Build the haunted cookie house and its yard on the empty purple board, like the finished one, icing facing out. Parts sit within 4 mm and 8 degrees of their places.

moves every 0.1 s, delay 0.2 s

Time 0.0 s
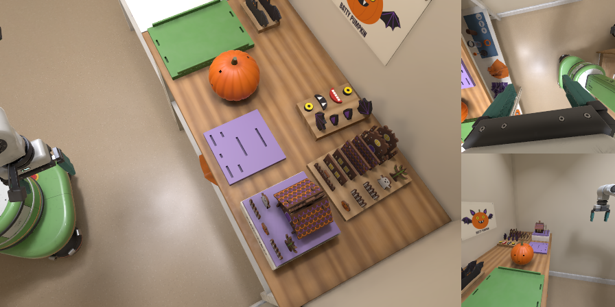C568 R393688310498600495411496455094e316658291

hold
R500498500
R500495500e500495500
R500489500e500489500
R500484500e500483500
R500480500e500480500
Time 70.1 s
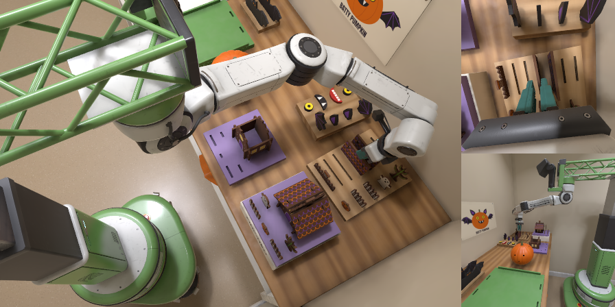C568 R602739346487597523587500549015e541660374

R499500500
R499505501
R498511503
R498515504
R497517504500500500496
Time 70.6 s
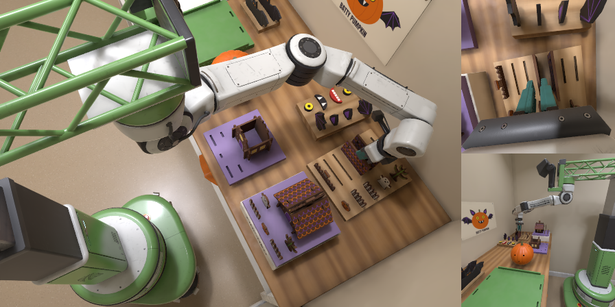C568 R602740346488597523587500549015e541661374

R498514503
R498510503
R499506502
R499503501500500500497
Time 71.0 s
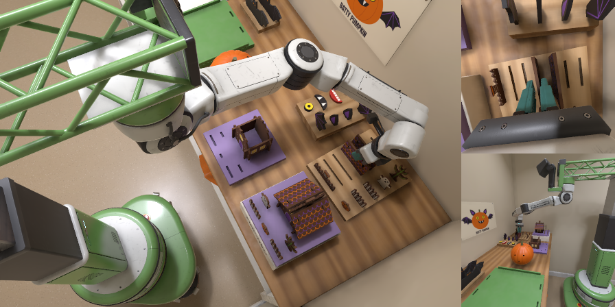C568 R601747348487597523587500549015e540665374

R500501500
R500500500500500500497
hold
hold
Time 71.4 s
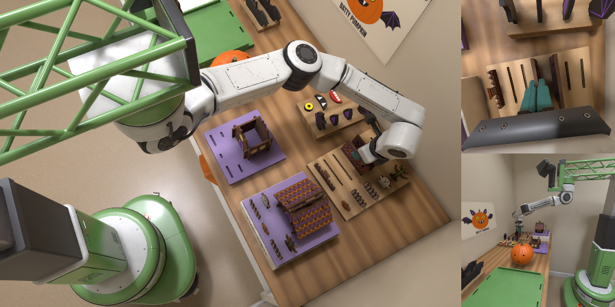C568 R601749349487597523587500549006e540666374

R500492500
R499483499e502487504
R497471499
R492463498
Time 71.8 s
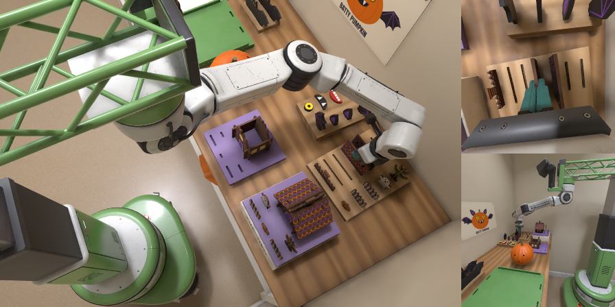C568 R601748349487597523587500549005e540665374

R481459497501504501500
R469462495502509503500
R459470494504515505500e488477521
R452477494505521506500
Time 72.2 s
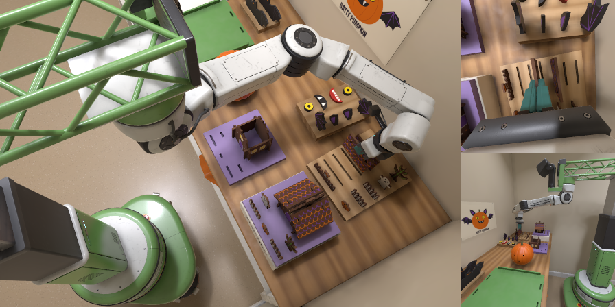C568 R597734348488597523588499547005e538657380

R448484494506526508500
R447488494506528510500
R447490498507529512500e495485507
R447491502507528513500e498474505
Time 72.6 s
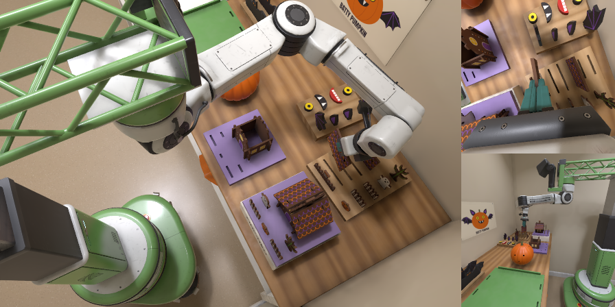C568 R578723345489594533598504521005e533648388

R447491509507528513500e498468503
R448491514507527514500e495472505
R450490520507526516500e492479507
R452491525508526517500e491481508
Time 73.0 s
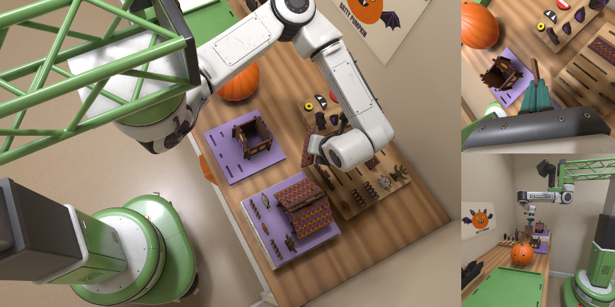C568 R559720346490589545597518486005e531639390

R455490531508526517500
R458491534508525518500
R459493537507523519500
R461496537507522519500
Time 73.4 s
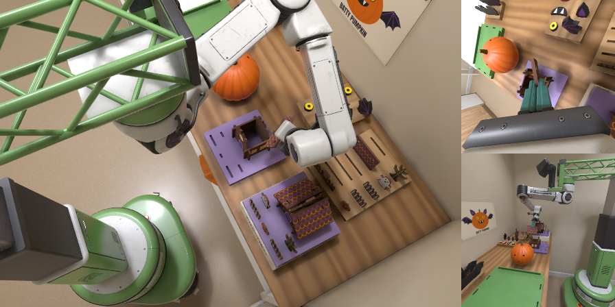C568 R536716357492580559575544451005e527630394

R464502534506518516500
R469509528505513512500
R479520519504508508500
R489530510502505505500
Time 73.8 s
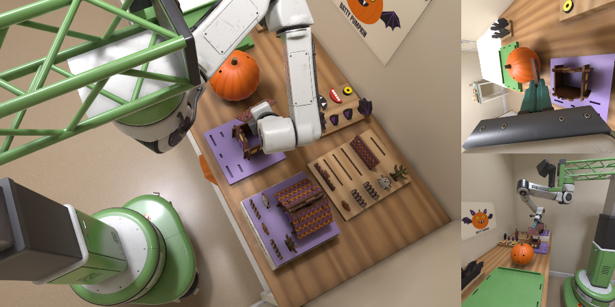C568 R521714370492573568546563438005e520624398

R497535502501503503500
R501535496
R503527492
R503516492
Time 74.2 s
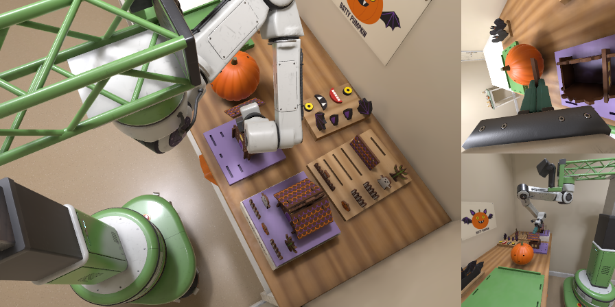C568 R513724377493569572532570437005e521634399

R503507495
hold
hold
hold
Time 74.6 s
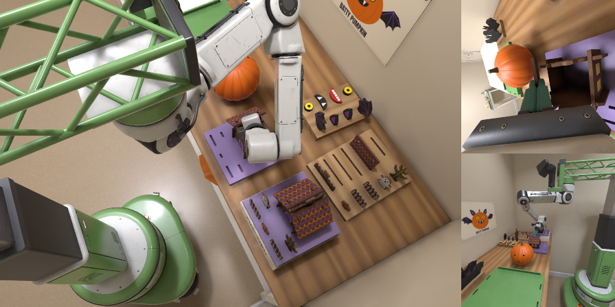C568 R515734374493568573531571436005e524642397

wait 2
R500500499
R500501498
R500502497
R501502497
R501503497
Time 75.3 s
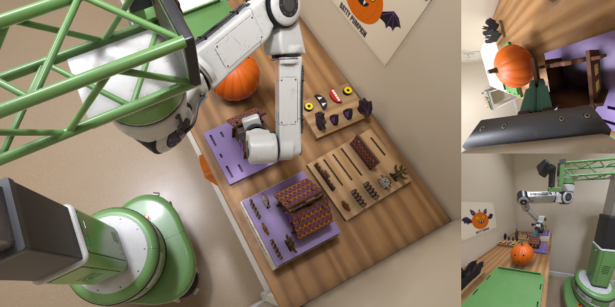C568 R515734374493568572531571436005e525643396

R501503497
R501503497
R502503497
R502503497
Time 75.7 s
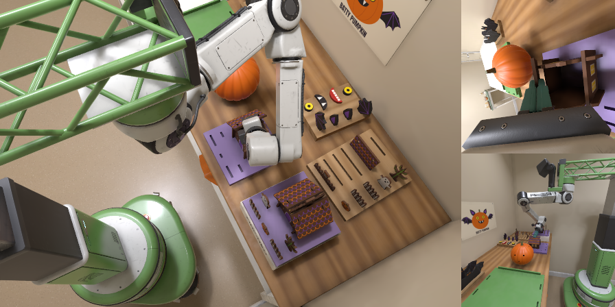C568 R515735373493568573531571436005e526645396

R501502497
R500501498
hold
hold
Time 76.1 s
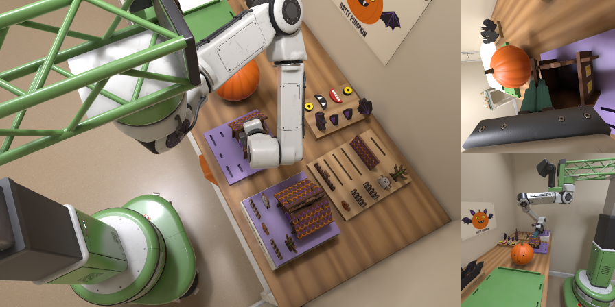C568 R516737372493568573531571436005e526646395

R500500500500500499510
hold
hold
hold
hold
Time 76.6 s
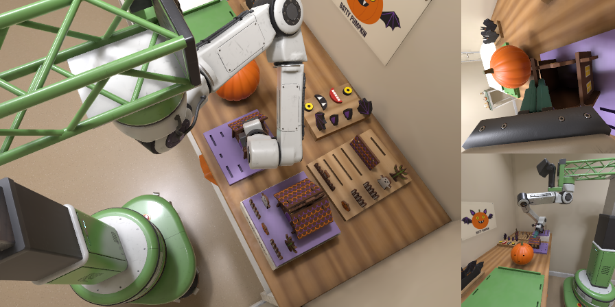C568 R516737372493568573532571437005e527647394

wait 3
R500495494e505497497
R502489489e509494493
R506484484e510494492
R511484484499499500500e507494493
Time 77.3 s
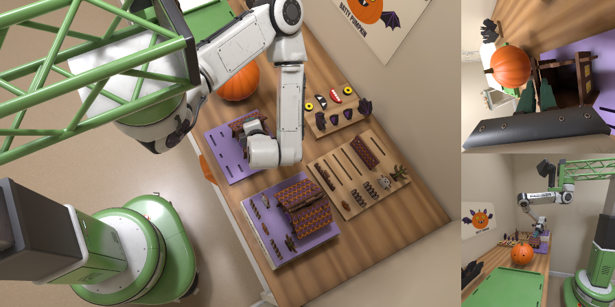C568 R516737371493568573532570437015e527646394

R523488490497497497500e502486500
R535493498495494492500
R541498502490488486500
R542502503485483482500
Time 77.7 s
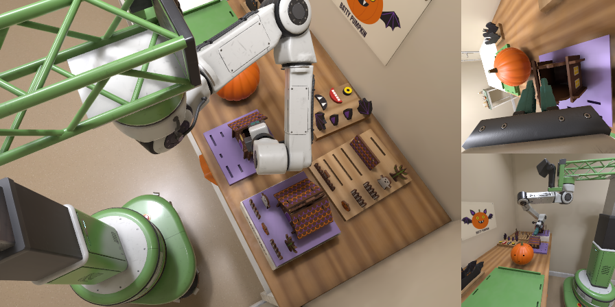C568 R521730365493570571534569436015e530643391

R540503504483480480500
R538503504482479480500
R537502503482478482500
R537502503481477484500
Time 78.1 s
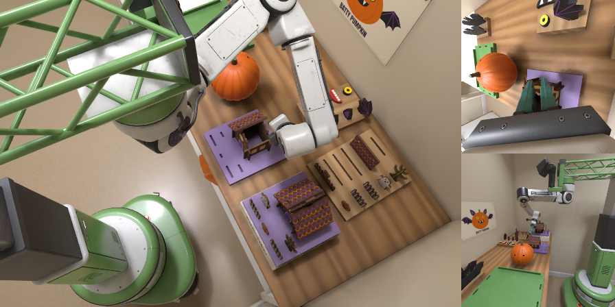C568 R539730366497583556562545436015e520637400

R537503502481476485500
R537502502480476487500
R537501502480475488500
R536501503480475490500e482522506
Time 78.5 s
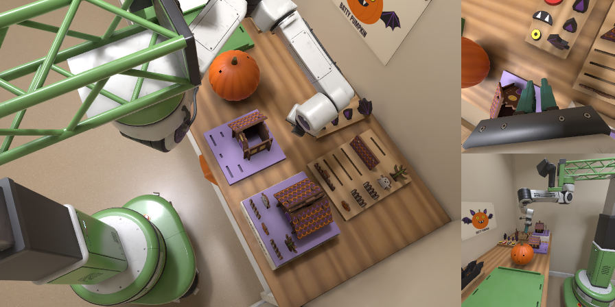C568 R554731367503595532588512454015e507642408

R536502502479475492500
R537501502478475494500
R537500502478474496500
R537500502478475498500
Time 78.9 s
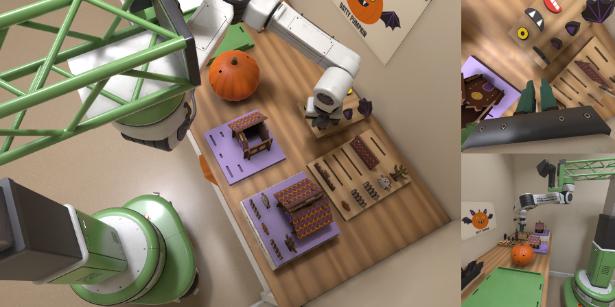C568 R570732368510599506599490489015e499651411

R538500501478475499500
R539500502479477500500e510525488
R536503503483482501500e515518487
R531508503488487501500
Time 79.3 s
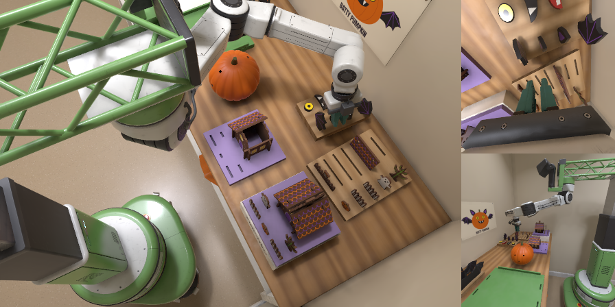C568 R586732369517596479595490529015e499664409

R520516500493493501500
R510523497497497500500
R505522496499499500500
R503516495
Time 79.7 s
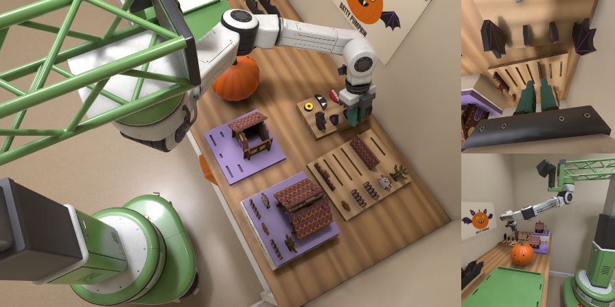C568 R599735371521591464587500549015e505672403

R501508497
R500503499
hold
hold
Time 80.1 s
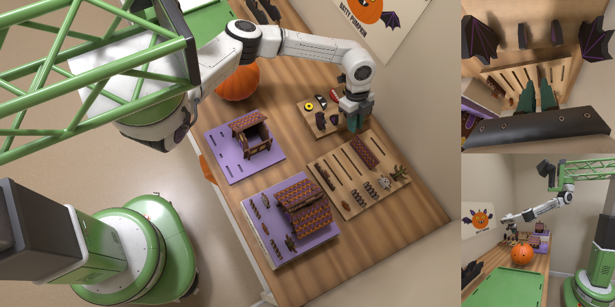C568 R600743369521591463587500550015e507676400

R501506497
R503512494
R504518492
R504519492500500500496e507507492
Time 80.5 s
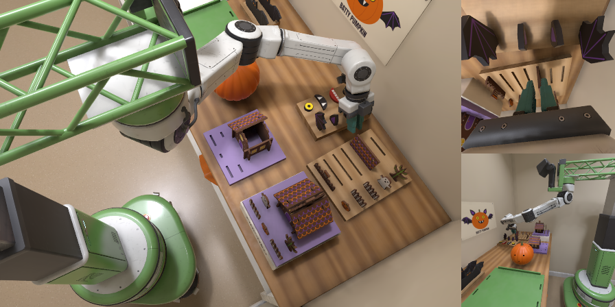C568 R600744369521591463587500550015e507676399

R504516494e505505494
R503511495e504504495
R501507497
R500503498
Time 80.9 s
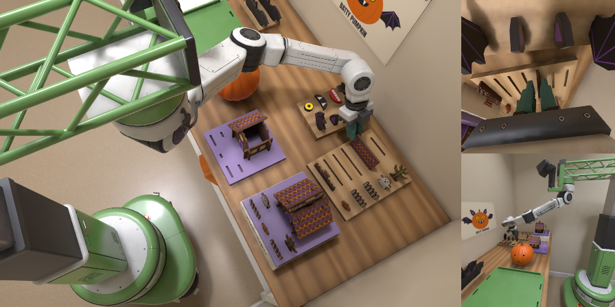C568 R602751366521591463587500550015e510680396

R500501499500500500497
hold
R500500500500500500497
hold
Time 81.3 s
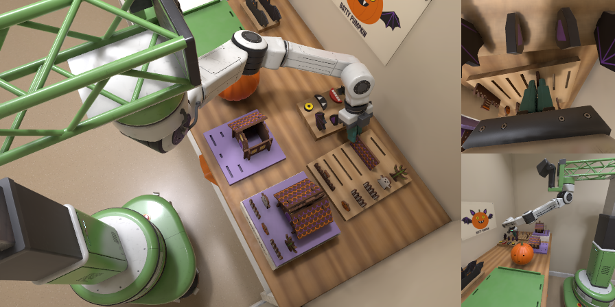C568 R602753365521591463587500550008e510681395

hold
R500500500500500500505
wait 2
R500492499500500500492
R499484499
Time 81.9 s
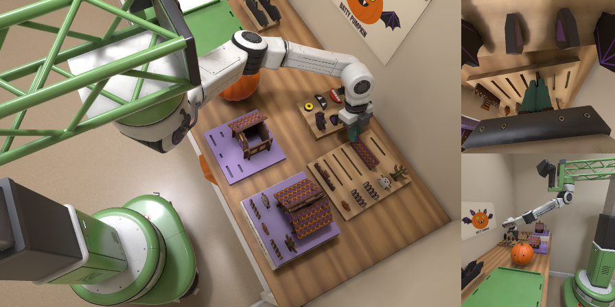C568 R603753365521591463587500550005e510681395

R494475499
R486472497499499500500
R473473495498494500500e471488522
R460478493497489501500e458493524
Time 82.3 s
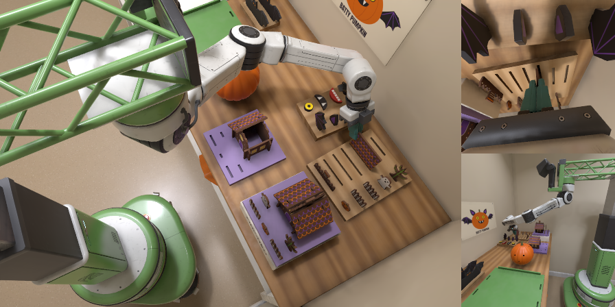C568 R601746364521591464587500550005e509678397

R452484491494482501500e447502521
R451490490491475502500e442509516
R452494490489472502500e440512510
R454496491488472503500e439515504
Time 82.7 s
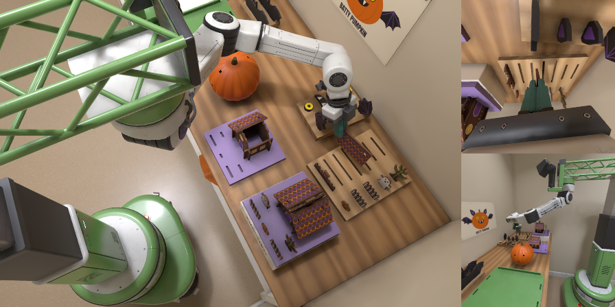C568 R584737361528589464575504566005e493676407

R454497491486472503500e438517498
R454498491486473503500e436518492
R454497491485473502500e434518486
R454497491484474502500
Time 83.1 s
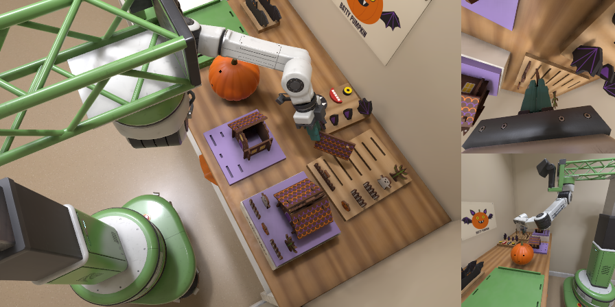C568 R567736358539584463546518587004e467681409

R454498491483475503500
R454497491482475503500
R454497491482476503500
R453497491481477503500
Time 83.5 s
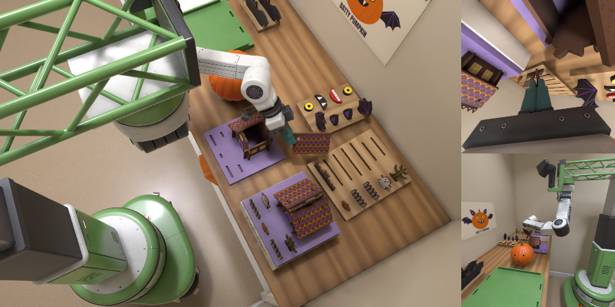C568 R547735354551577462510539592004e438689400

R452498491481479503500
R451498491482481502500
R454501494487487501500
R460504498493493501500
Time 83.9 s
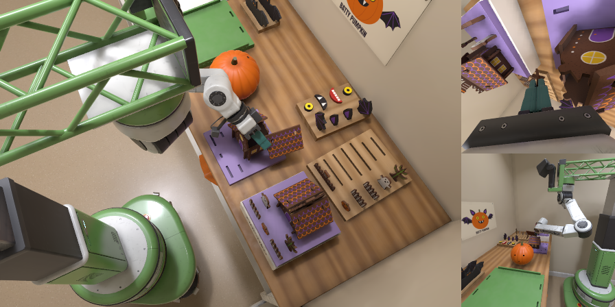C568 R528734350562568462478562575004e409690381

R473507503
R485508505
R494506504
R498502502500500500500
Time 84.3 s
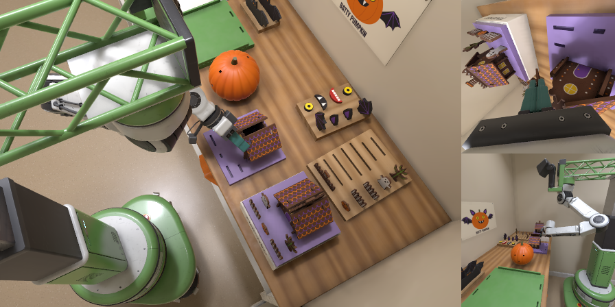C568 R511735349566564462468570564004e392682366

hold
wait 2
R500501501
R499502501
R499502502
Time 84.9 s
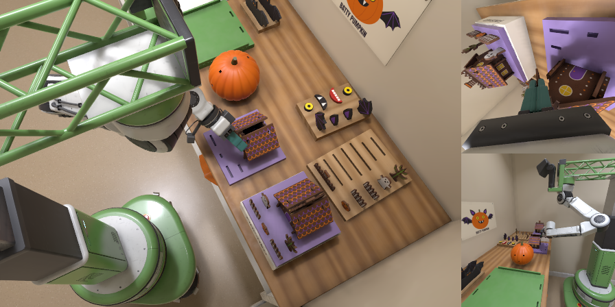C568 R510737350566564462468570563004e391682364

R499502502
R499503503
R498503503
R498503503
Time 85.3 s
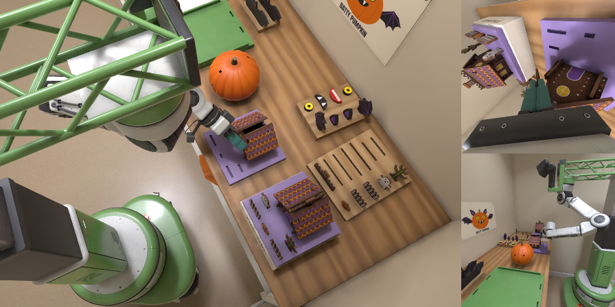C568 R509738351566564462468570563004e391682364

R498503503
R499503503
R499503502
R499502501
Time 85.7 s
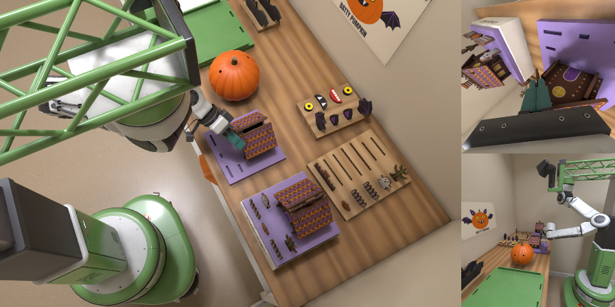C568 R509739352566564462468570563004e390682364

hold
hold
R500500500500500500511
hold
hold
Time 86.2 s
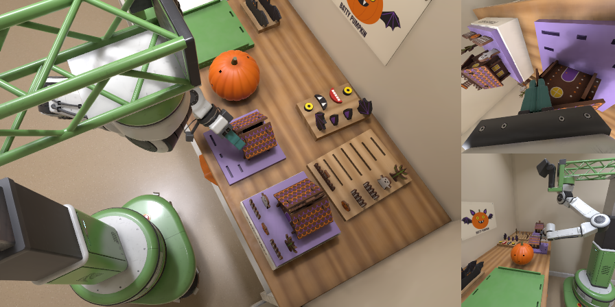C568 R508740353566564462468571564004e390682363

hold
hold
hold
R495495503
R490489506
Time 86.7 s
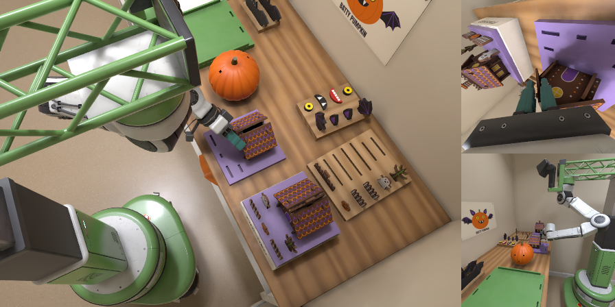C568 R508740353566564462468571564015e390682363

R483481510
R479474512
R483469510
R494468506501501500500
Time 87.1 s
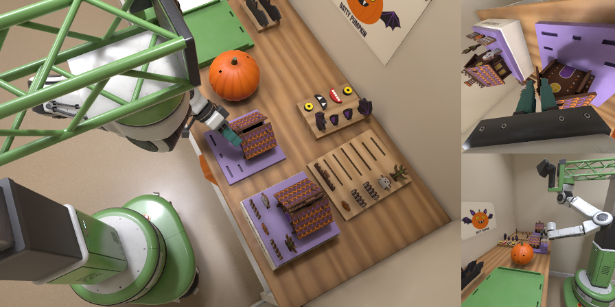C568 R505737355566564461468570564015e387678362

R509475504503503500500
R521485504507505500500
R534495506513510501500
R543503507518515502500
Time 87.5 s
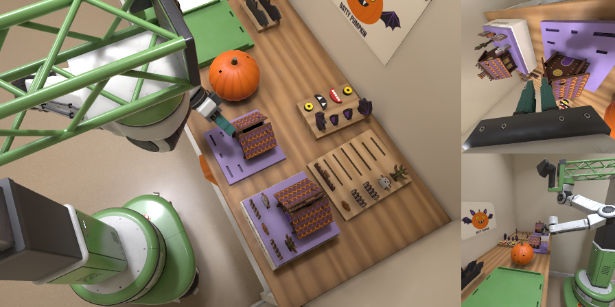C568 R501723359565565462469569566015e384669363

R546508508521519502500
R544510508523521502500
R544511506523522503500
R544512503522523504500
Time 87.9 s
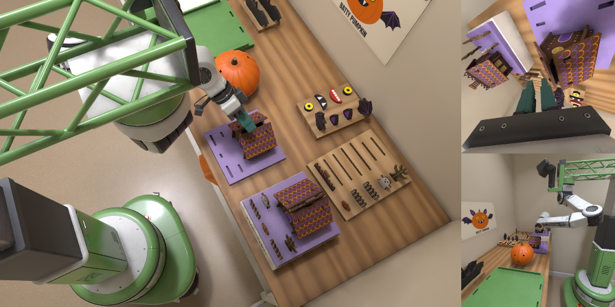C568 R518724361556575466483551585015e403669390

R543512499520524505500e587487540
R542512495519525506500
R541512489518526506500
R539512484517526507500
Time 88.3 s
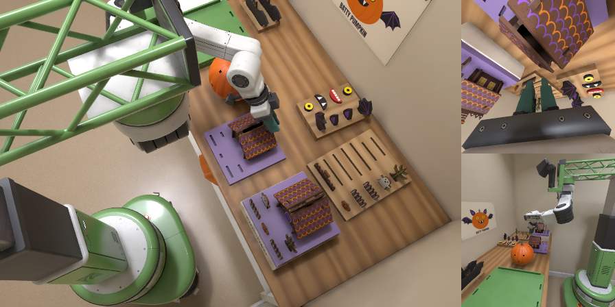C568 R534728363544586474509525597015e437666411

R537511479516526508500
R535511475515527508500
R532510471513528509500e585488481
R530510469511528510500e579490474
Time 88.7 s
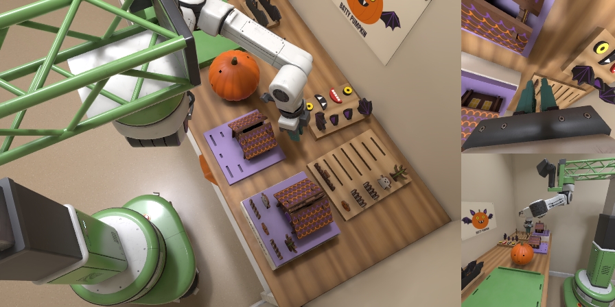C568 R553734357524596486548501588015e476660416

R531510466509526510500e574495466
R532512465507522508500e564502462
R529514468505515505500e550506464
R523515475502507503500e534509471
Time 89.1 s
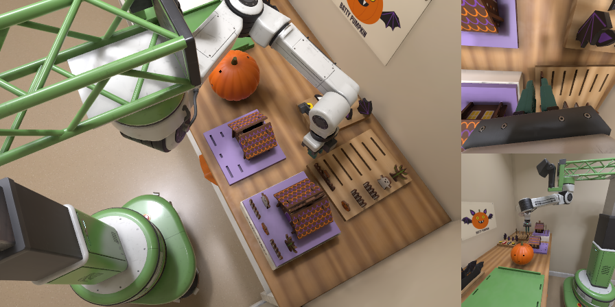C568 R567739344506600496579498562015e509657405

R513515485501503501500
R506513494
R501508498
hold
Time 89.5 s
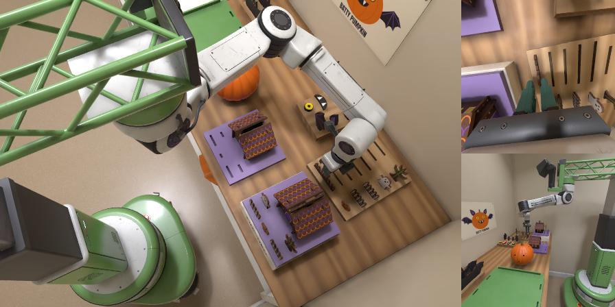C568 R576745334500600500587500549015e525660393

R500500500
hold
R500501500
R500505500
R500511500500499500500
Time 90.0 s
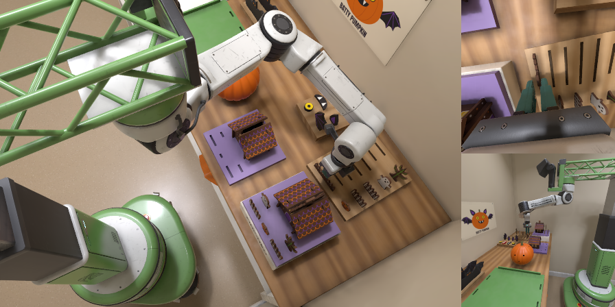C568 R577747333500600500587500549015e526661392

R500516500
R500517500500500500496
R500514500
R500510500
